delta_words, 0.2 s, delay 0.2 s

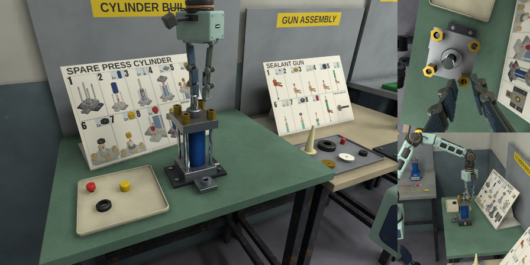R 3 181 615, 1 100 1, -81 0 59, 25. Base. Camera 400, 0 44 90, 100 1 0

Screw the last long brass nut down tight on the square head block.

R right 0 ccw 51 B500500500
